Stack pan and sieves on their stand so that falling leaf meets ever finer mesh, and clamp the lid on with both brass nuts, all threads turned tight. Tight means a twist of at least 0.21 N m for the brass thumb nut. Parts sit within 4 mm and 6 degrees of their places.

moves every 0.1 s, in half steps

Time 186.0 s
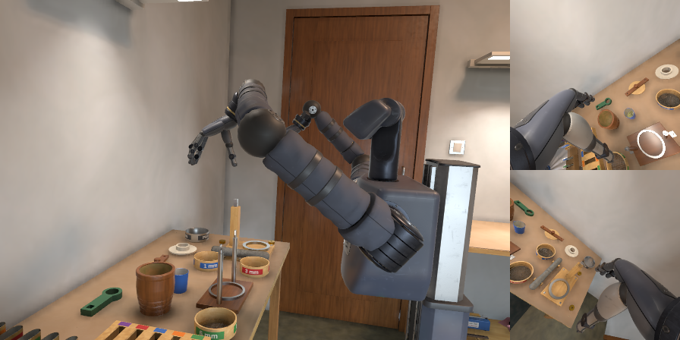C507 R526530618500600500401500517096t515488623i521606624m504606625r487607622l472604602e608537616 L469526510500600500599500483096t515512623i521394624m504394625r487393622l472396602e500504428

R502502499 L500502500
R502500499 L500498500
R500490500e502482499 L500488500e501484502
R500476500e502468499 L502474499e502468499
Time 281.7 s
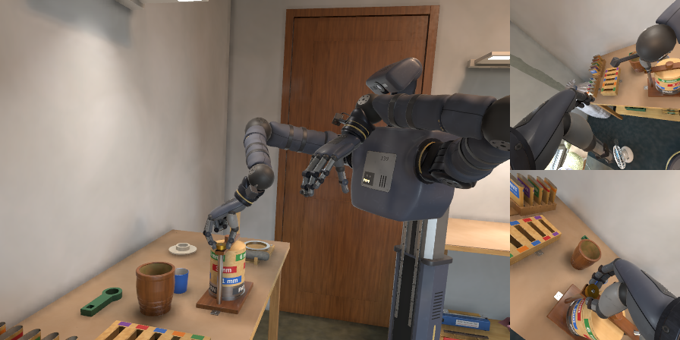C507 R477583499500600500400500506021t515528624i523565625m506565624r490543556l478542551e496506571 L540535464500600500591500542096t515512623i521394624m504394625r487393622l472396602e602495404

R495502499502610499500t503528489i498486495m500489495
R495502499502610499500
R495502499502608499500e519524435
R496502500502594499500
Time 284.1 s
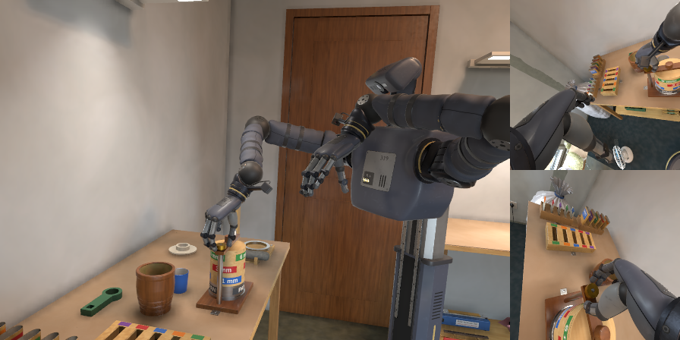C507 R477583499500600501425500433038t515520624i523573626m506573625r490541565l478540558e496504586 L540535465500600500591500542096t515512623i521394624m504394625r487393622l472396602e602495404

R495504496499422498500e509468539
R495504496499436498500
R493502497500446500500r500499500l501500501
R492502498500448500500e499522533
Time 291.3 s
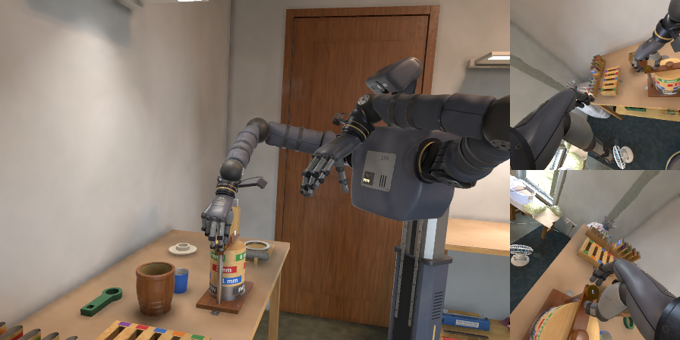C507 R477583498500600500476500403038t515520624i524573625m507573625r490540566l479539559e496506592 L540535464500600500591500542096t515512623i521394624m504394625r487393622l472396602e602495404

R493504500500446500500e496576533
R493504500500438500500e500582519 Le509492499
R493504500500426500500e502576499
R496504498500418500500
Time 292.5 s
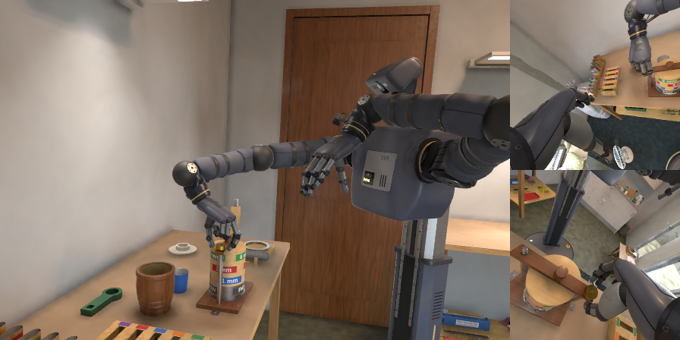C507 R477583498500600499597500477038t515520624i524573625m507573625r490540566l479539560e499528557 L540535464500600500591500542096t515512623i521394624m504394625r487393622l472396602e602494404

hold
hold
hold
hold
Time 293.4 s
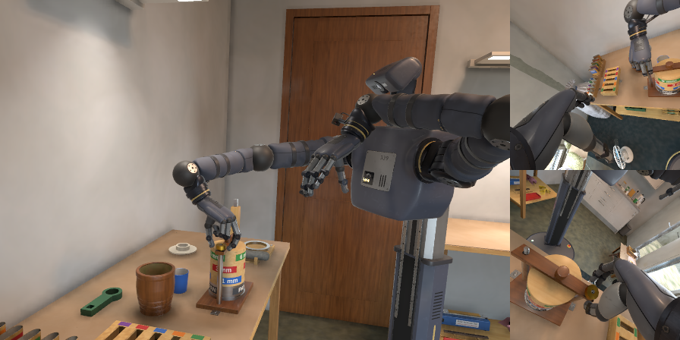C507 R477583499500600500598500478038t515520624i524573625m507573625r490540566l479539560e499528557 L540535464500600500591500542096t515512623i521394624m504394625r487393622l472396602e602494404

R492504495500502500500t500507500i499493500m500493500
R492504495500504500500t500511500i499488500m500489500
R491504496502506499500t500511500i500488500m500489500
R492504495502510499500t500498500i500495500m500496500
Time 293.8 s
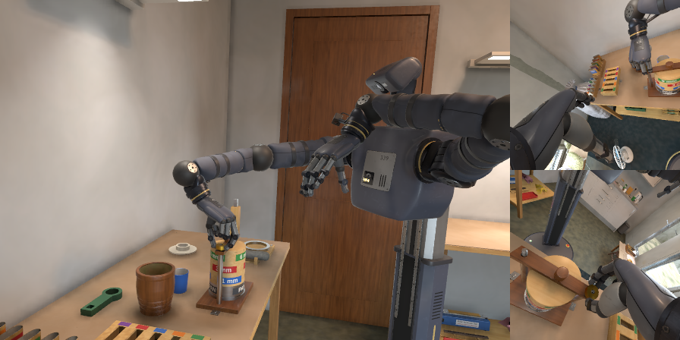C507 R477583499500600500597500474024t514526625i524564626m507565626r490540566l479539560e499528558 L540535464500600500591500542096t515512623i521394624m504394625r487393622l472396602e602494404

R493504497500526500500t501505499i499497499
R495506499500546500500t503519495i498492497m499493497r500500497l500501498
R493506500500574500500t504531489i498487495m499488494l501500497
R495504499500596500500t505533487i498485494m499487493l501501497e483486639
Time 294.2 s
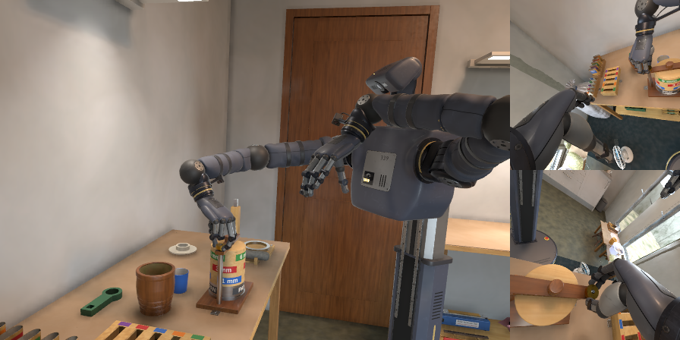C507 R476583499499600501576501435021t514528624i524564625m506564625r490540564l479539557e496529571 L540535464500600500591500542096t515512623i521394624m504394625r487393622l472396602e603494404

R496504500499602498500t505532488i497482494m499485494r500500497l501501497
R497502499499600498500m499484494
R498502497498590501500r500500497l500500498e504448591
R496504498498578501500m500484493r500500497l500500498
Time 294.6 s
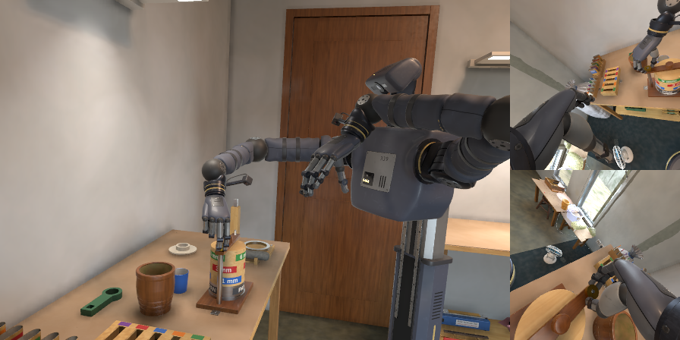C507 R477583499500600500515500401021t515528624i524564626m505564625r490540561l479540555e495524592 L540535464500600500591500542096t515512623i521394624m504394625r487393622l472396602e603495404

R497504499500570500500
R497504499500564500500r500501497l500501498e506434525
R497504499500560500500
R497504499502558499500e505442501
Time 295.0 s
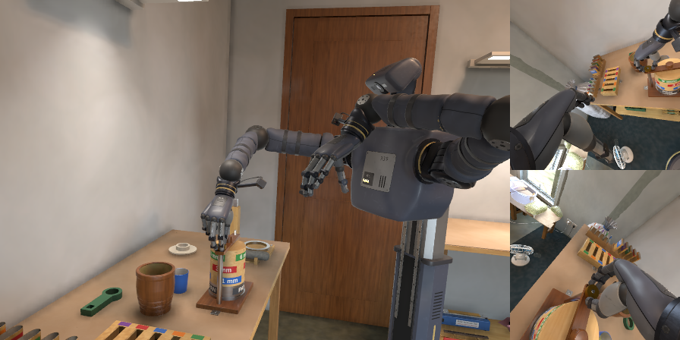C507 R477583499500600500467500406021t515528624i524564626m505564625r491541558l479541552e496513595 L540535464500600500591500542096t515512623i521394624m504394625r487393622l472396602e603495404

R497504499502560499500m500485493r499501498l500501498
R497504499502566499500
R497504499500570500500
R497504499501582502500e498496469
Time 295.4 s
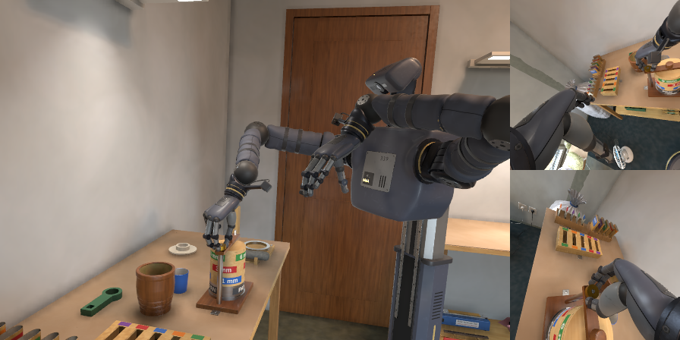C507 R477583499501600499425500434021t515528624i524564626m505564625r490542556l478542551e496509591 L540535464500600500591500542096t515512623i521394624m504394625r487393622l472396602e603495404

R497504499503596501500
R496504498503606501500e500498426
R496504498503608501500
R497502499503598501500e508502416
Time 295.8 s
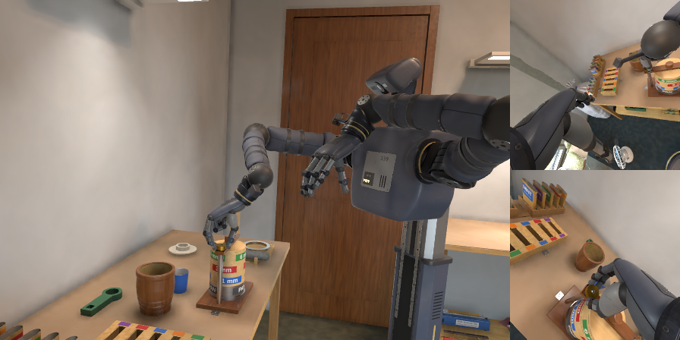C507 R477583498500600499400500505021t513528624i524564626m505564625r490542556l478542551e495511576 L540535464500600500591500542096t515512623i521394624m504394625r487393622l472396602e602495404

R497504499504586500500
R497504499504572500500
R497502499502560499500
R499502498500536500500
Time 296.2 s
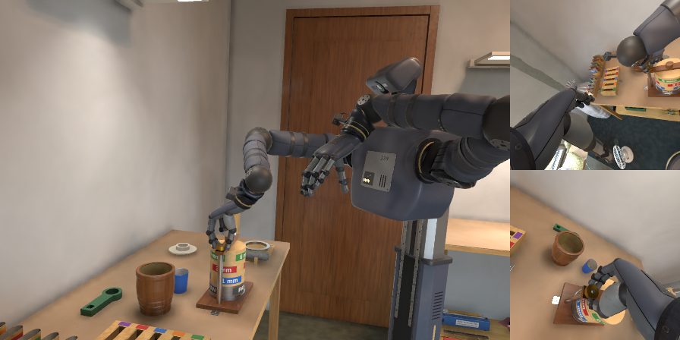C507 R477583499500600500413500550020t511529624i524564626m505564625r490542556l478542551e497514562 L540535464500600500591500542096t515512623i521394624m504394625r487393622l472396602e602494404

hold
R497502499502502499500t510529489r500501500
R497502499502502499500
hold
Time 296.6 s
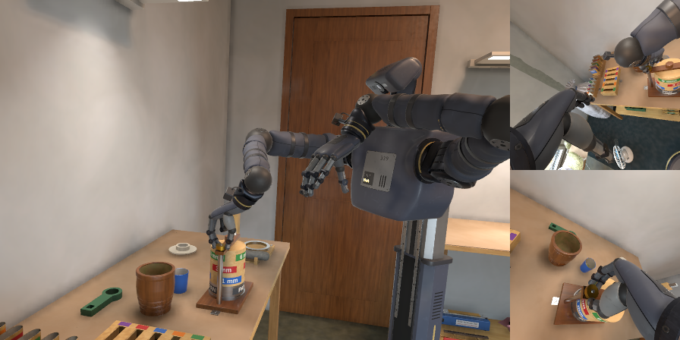C507 R477583499500600500416500555020t510529624i524564626m505563625r490542556l478542551e498515561 L540535464500600500591500542096t515512623i521394624m504394625r487393622l472396602e603494404

Rt511529489m500486494r500501500
R497502499500508500500
R499502498500518500500
R498502497500524500500e504490491
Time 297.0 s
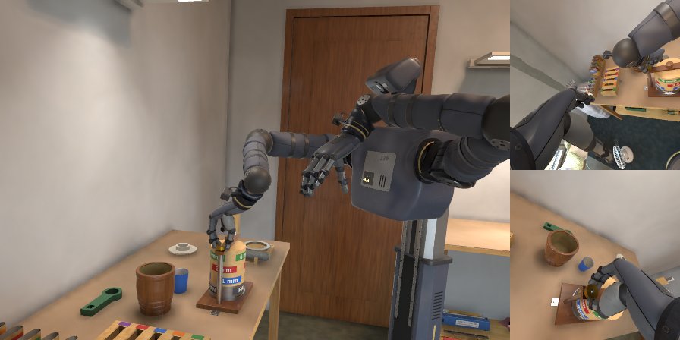C507 R477583499500600500421500562020t511528624i524564626m506563625r490543556l478542551e498516559 L540535464500600500591500542096t515512623i521394624m504394625r487393622l472396602e603494404

R496502498499526498500t511529489m500487494
R496502498499524498500
R499504498500524500500t512529489
R499504498500524500500
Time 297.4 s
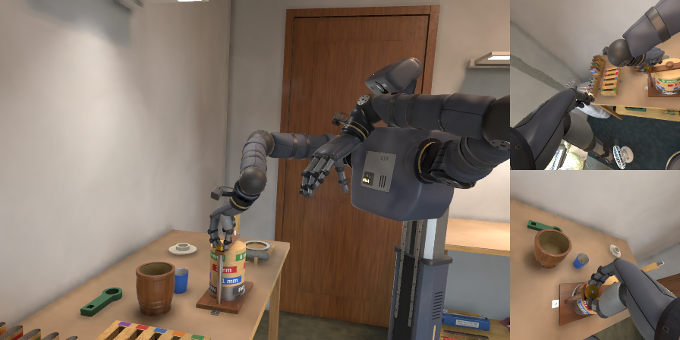C507 R476583499500600500434500575021t514528624i524563626m507564625r490543556l478542551e499517556 L540535464500600500591500542096t515512623i521394624m504394625r487393622l472396602e603494404

R499502498502524499500
R499504498502526499500t509529489
R499504498500524500500
R499502498500516500500
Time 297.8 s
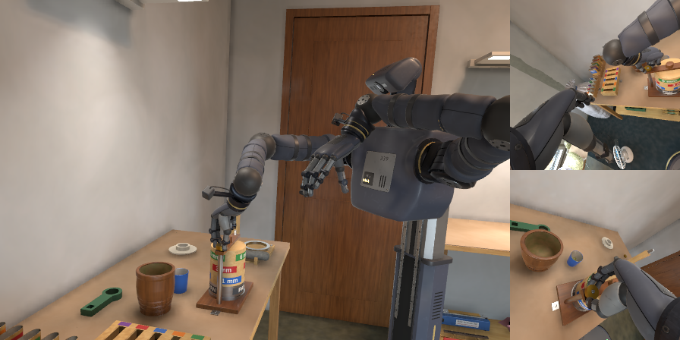C507 R476583499500600500447500585021t514528624i524563626m507564625r490543556l478542551e500519552 L540535464500600500591500542096t515512623i521394624m504394625r487393622l472396602e603494404

hold
hold
R499504498500512500500
R499504498500522500500
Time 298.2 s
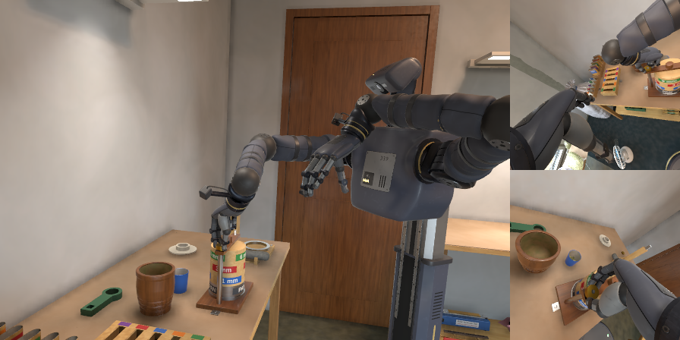C507 R476583499499600500453500588021t513528624i524563626m507564625r490543556l478542551e501519551 L540535464500600500591500542096t515512623i521394624m504394625r487393622l472396602e603495404

R499502498499526498500
R499504498501526497500t512529489e502484496 Le505492501
R499504498502524499500
R499502498500524500500e502484499
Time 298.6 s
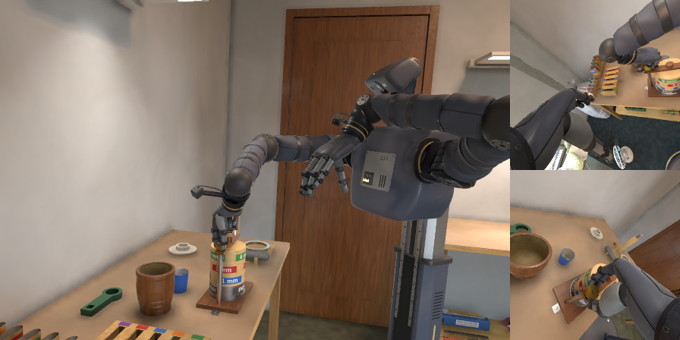C507 R476583498500600500469500595021t512528624i524563626m507565625r490543556l478542551e502519547 L540535464500600500591500542096t515512623i521394624m504394625r487393622l472396602e602495404

R500504500500516500500
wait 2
Rt514530488m498484493
Rt511523492i497488495m498488495
R499502498t504508499i499496499m500496499
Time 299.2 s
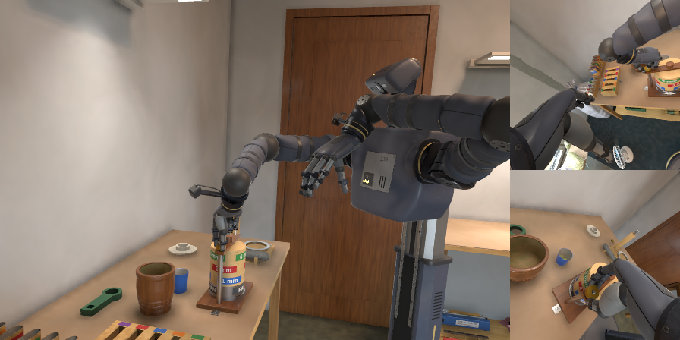C507 R476583499499600500473500596021t512527624i525563625m506565625r490543556l478542551e503519546 L540535464500600500591500542096t515512623i521394624m504394625r487393622l472396602e603495404

R499500498499500498500t500499500i500501500m501501500
R501500497499498498500t500498500i500502500m501502500
R501502497500492500500t501497500i500503500m500503500
R498504497500476500500t500496500i500503500m500504500
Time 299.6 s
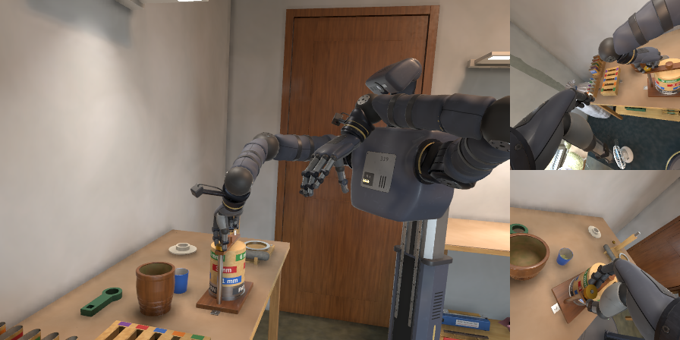C507 R477583499500600500468500595027t512524624i525566626m507567625r490543556l478542551e502518547 L540535464500600500591500542096t515512623i521394624m504394625r487393622l472396602e602495404

R496504498500456500500t502490500i500513500m500511500r500498503l500498504
R495504499500432500500t502489500i499518499m500512500r500497504l500499503
R495504499500416500500i499512499m499510500r500499505l501498506e479458562
R496504498500410500500t501496500i499504500r500499503l501499503
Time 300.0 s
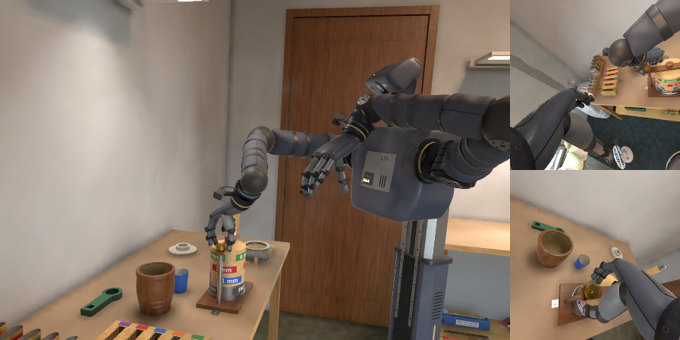C507 R476583499500600500423500564052t514514624i524582625m507580626r490541561l478540555e499513556 L540535464500600500591500542096t515512623i521394624m504394625r487393622l472396602e603495404

R499498498500416500500t501499500m499501500l500500502
R499480498499448498500r500500502l500500502
R496458500499482498500i500499500r500500502e499458529
R496444512500492500500e501448537
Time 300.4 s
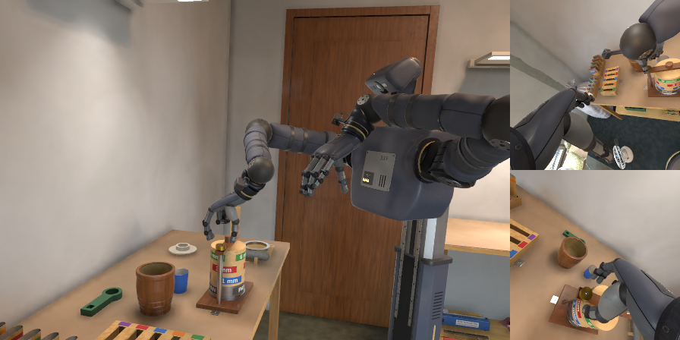C507 R476578499500600500407500535052t515513624i524581626m506580626r490541563l478540557e497507566 L540535465500600500591500542096t515512623i521394624m504394625r487393622l472396602e602495404

R495440531500486500500r500500502l500500502e500448558
R494460555502476499500r500500502
R490484576502468499500r500500502
R488498582499466498500
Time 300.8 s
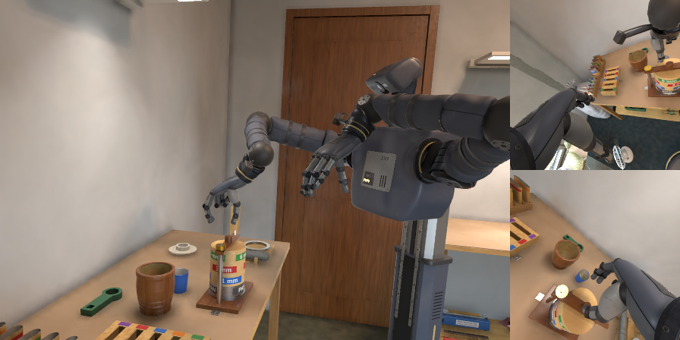C507 R475568513500600500401500515052t515513624i524580626m506580626r490541565l478540559e497500583 L540535464500600500591500542096t515512623i521394624m504394625r487393622l472396602e603495404

R488500582499464498500
R492498580500464500500e525490627
R492498580500464500500e536494626
R492498580502464499500
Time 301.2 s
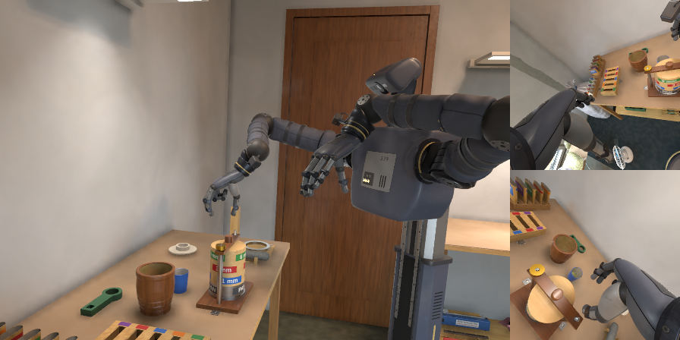C507 R474567531500600500401500487052t515513624i524580626m506580626r490541566l478540559e501500609 L540535464500600500591500542096t515512623i521394624m504394625r487393622l472396602e603495404

R492498580500464500500
R490498581499464498500
R490498581499464498500
R490498581500464500500
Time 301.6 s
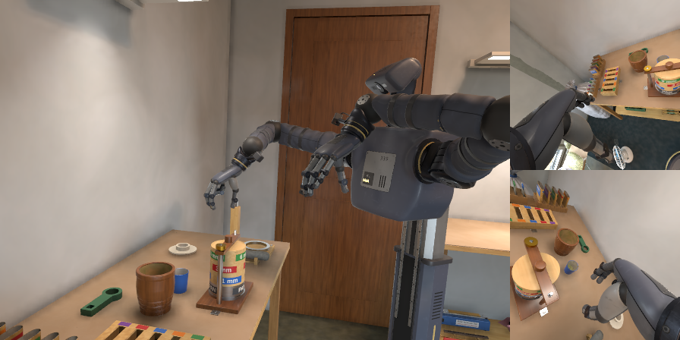C507 R473566550500600499408500460052t515513624i524580626m506580626r490541566l478540559e513506633 L540535464500600500591500542096t515512623i521394624m504394625r487393622l472396602e603495404

R492498580502464499500
R492498580502464499500
R490498581500464500500
R488498582500464500500
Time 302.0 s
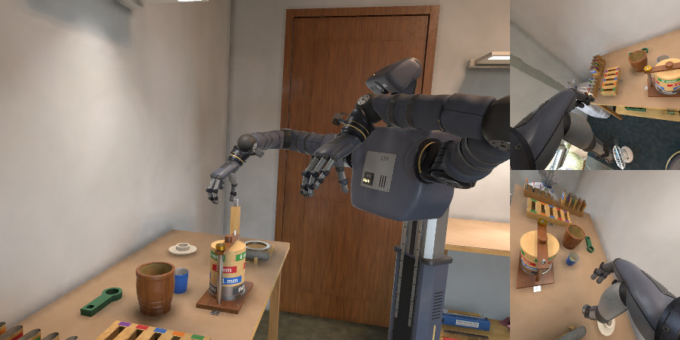C507 R472565568500600499422500437052t515513624i524580626m506580626r490541566l478540559e528514649 L540535464500600500591500542096t515512623i521394624m504394625r487393622l472396602e603495404

R488498582500462500500
R490498581501462502500
R492498580503464501500
R490498581502464499500
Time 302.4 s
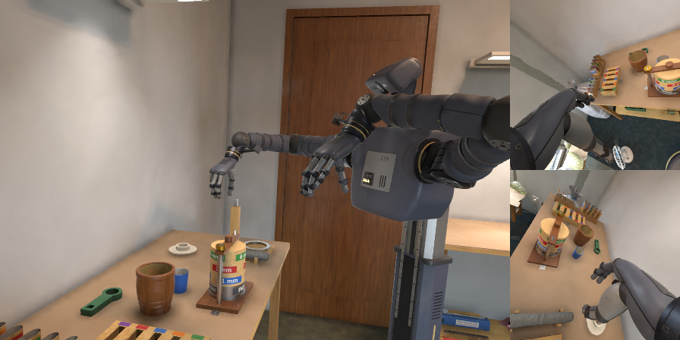C507 R470564586500600500442500418052t515513624i524580626m506580626r490541566l478540559e539520656 L540535464500600500591500542096t515512623i521394624m504394625r487393622l472396602e602495404

R490498581502462499500
R490498581500462500500
R490498581500462500500
R490498581502462499500
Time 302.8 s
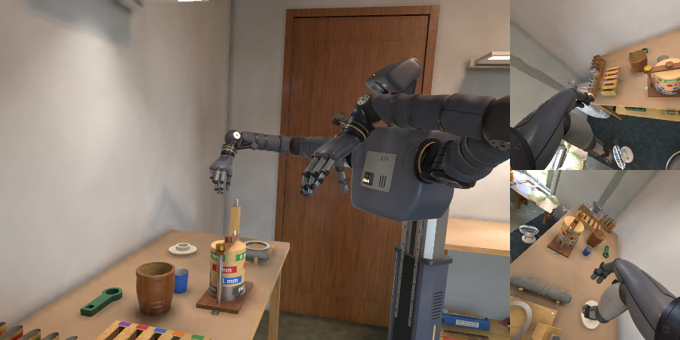C507 R469562605500600499468499405052t515513624i524580626m506580626r490541566l478540559e543521658 L540535464500600500591500542096t515512623i521394624m504394625r487393622l472396602e602495404

R489498579502464499500
R489498579500464500500
R490500581500462500500
R490508581503462501500
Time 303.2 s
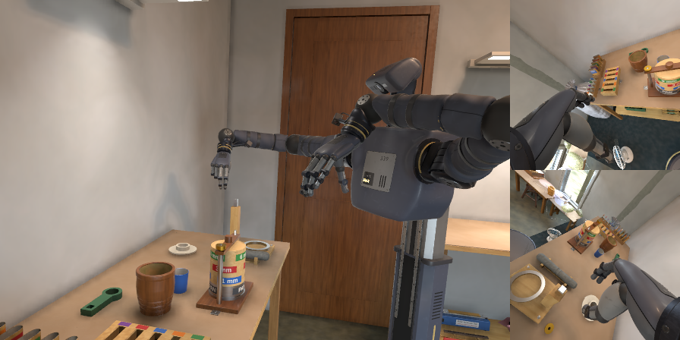C507 R468562623500600499496499400052t515513624i524580626m506580626r490541566l478540559e540520656 L540535464500600500591500542096t515512623i521394624m504394625r487393622l472396602e602495404

R489520579503464501500
R490550569502468499500
R492578556502474499500
R492596537502484499500
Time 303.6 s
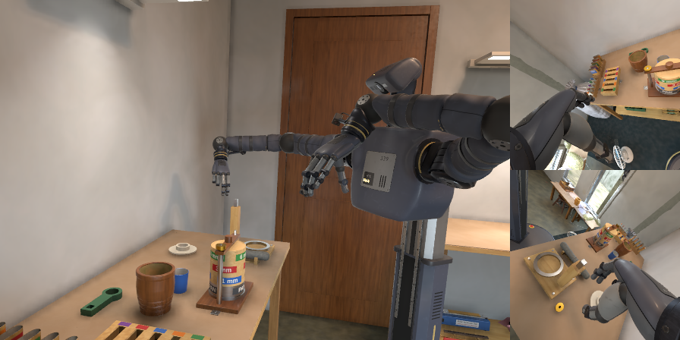C507 R467574637500600500517500402052t515513624i524580626m506580626r490541566l478540559e533518652 L540535464500600500591500542096t515512623i521394624m504394625r487393622l472396602e602495404

R494604520503490501500
R495608510
R495608503
R496606500
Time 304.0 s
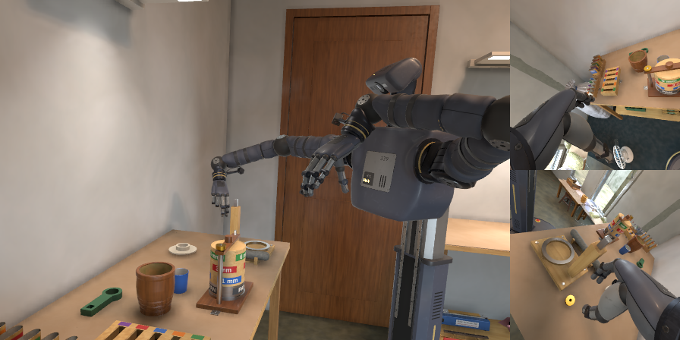C507 R467597639500600500521500402052t515513624i524580626m506580626r490541566l478540559e526521648 L540535464500600500591500542096t515512623i521394624m504394625r487393622l472396602e602495404

R496602500
R497584502
R497560502e505526501
R497530502
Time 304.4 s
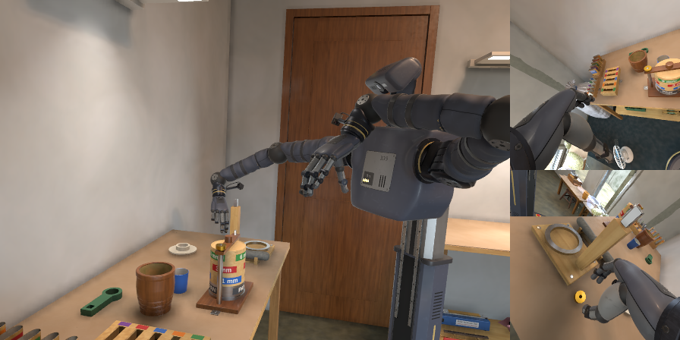C507 R467613639500600500520500402052t515513624i524580626m506580626r490541566l478540559e521529643 L540535464500600500591500542096t515512623i521394624m504394625r487393622l472396602e602495404

R497510502500500500500
hold
hold
hold
hold
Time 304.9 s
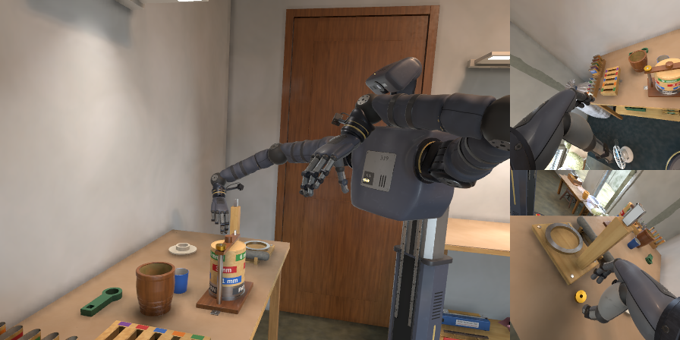C507 R467613639500600500520500402052t515513624i524580626m506580626r490541566l478540559e521530642 L540535464500600500591500542096t515512623i521394624m504394625r487393622l472396602e602495404

R495504503
hold
hold
R495524503t500504500i500495500m500495500
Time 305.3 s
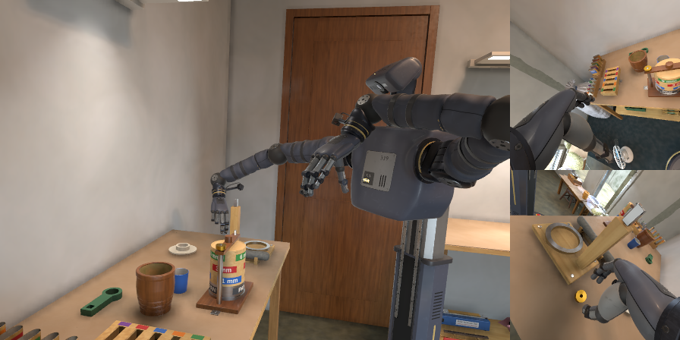C507 R467614639500600500520500402052t515513624i524580626m506580626r490541566l478540559e521530642 L540535464500600500591500542096t515512623i521394624m504394625r487393622l472396602e602495404

R495544503t500505500
R494552501t500505500i500495500m500495500e505526497
R494554501t500504500i500494500m500494500e507532496
R495546503t500504500i500494500m500495500e508528498
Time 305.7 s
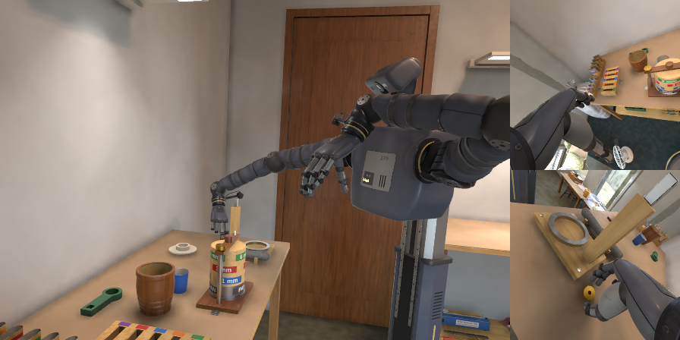C507 R467624639500600500520500402039t515519624i524573626m506573626r490541566l478540559e518539637 L540535464500600500591500542096t515512623i521394624m504394625r487393622l472396602e602495404

R495532503t500504500i500494500m500494500
R494518501t500504500i500494500m500494500
Rt500504500i500494500m500494500
R492506502t500504500i500494500m500494500
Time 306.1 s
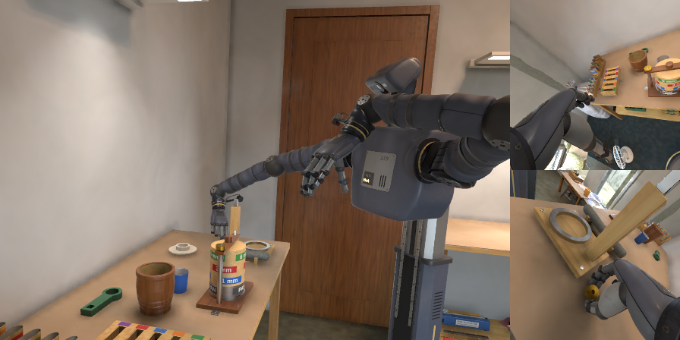C507 R467627639500600500520500402029t515523624i524566626m506567626r490541566l478540559e517543635 L540535464500600500591500542096t515512623i521394624m504394625r487393622l472396602e602495404

Rt500505500i500494500m500494500
Rt500501500i500494500m500497500
Rt500504499i499498499m500498499e519490524
R495506503t501511497i499496498m500496497r500500498l501500498
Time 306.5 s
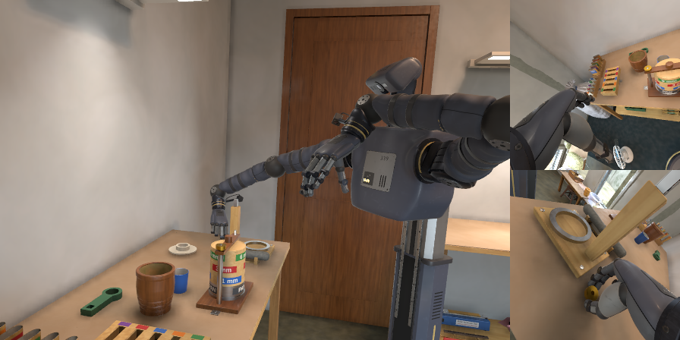C507 R467627639500600500520500402024t515523625i524562626m506563626r490541566l478540559e518543635 L540535464500600500591500542096t515512623i521394624m504394625r487393622l472396602e602495404

R495506503500500500500t502517496i499495498m500494497r500500497
Ri499494498l501501497
Ri499492498m500493498r500500497
Rr500500497l501500498
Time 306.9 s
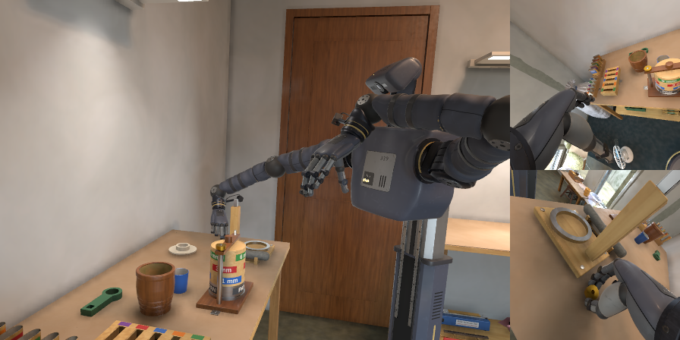C507 R467627640500600500520500402022t515526624i524563626m506563625r490541562l479540556e518544635 L540535464500600500591500542096t515512623i521394624m504394625r487393622l472396602e602495404

Rm500492497l500500498
R494502501r500500497l500500498
R494500501
R495486503r500501497l500501498
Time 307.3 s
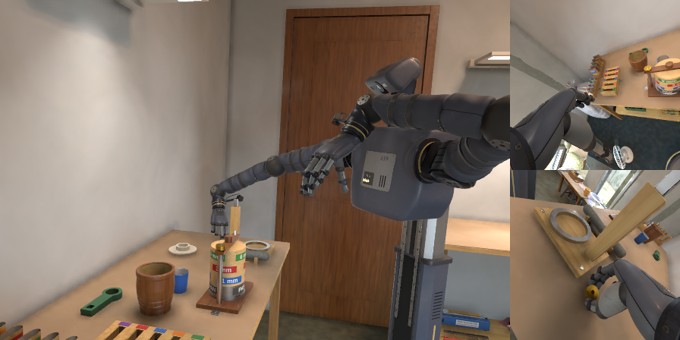C507 R467626639500600500520500402022t515525624i525562626m507563625r490540559l479540554e518543635 L540535464500600500591500542096t515512623i521394624m504394625r487393622l472396602e602495404

R496464500
R496438500
R497414502m499493497r499501498l500501498
R498400501
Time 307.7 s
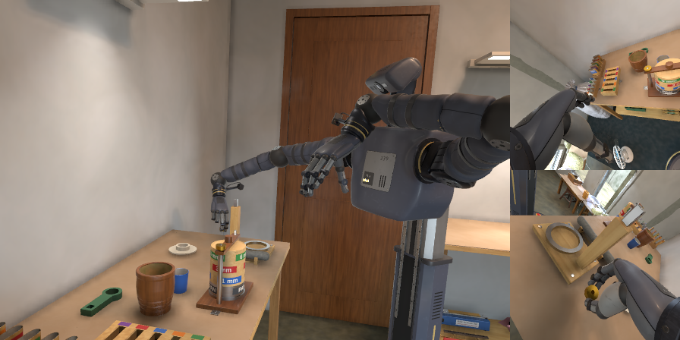C507 R467610640500600501520501402022t515525624i525562626m506563625r490542557l478542552e523533643 L540535464500600500591500542096t515512623i521394624m504394625r487393622l472396602e602495404

R497396499
R497396499499500498500
R496396500
R496398498
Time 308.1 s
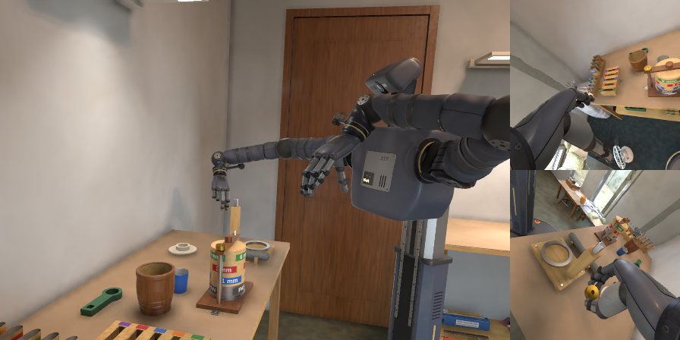C507 R467586640500600500520500402022t515526624i525562626m506563625r490542556l478542551e530524650 L540535464500600500591500542096t515512623i521394624m504394625r487393622l472396602e602495404

R498398492
R499400479500502500500
R501404467500504500500
R507416449499506498500
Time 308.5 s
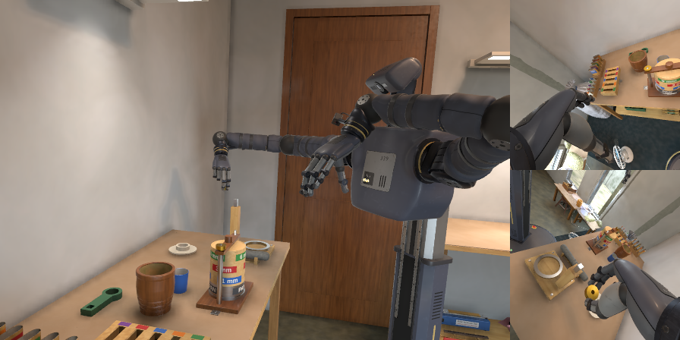C507 R468563634499600500518500402022t515526624i525562626m506563625r490542556l478542551e533520653 L540535464500600500591500542096t515512623i521394624m504394625r487393622l472396602e602495404

R510430431499510498500
R511450414499512498500
R514474403499514498500
R514494396500514500500
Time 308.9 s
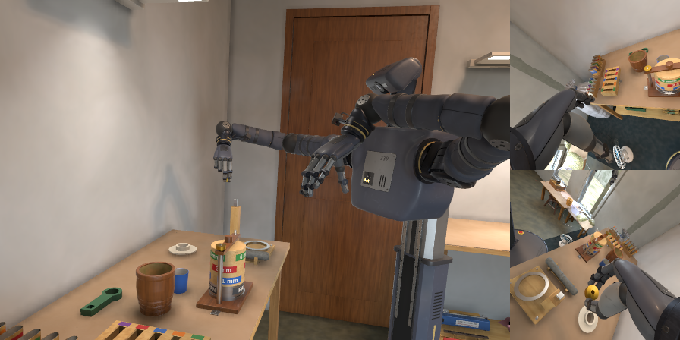C507 R471554614500600501509501400022t515526624i525562626m506563625r490542556l478542551e536519654 L540535464500600500591500542096t515512623i521394624m504394625r487393622l472396602e602495404

R514508396500514500500
R514518396497514499500
R514524396497514499500
R514524396500514500500
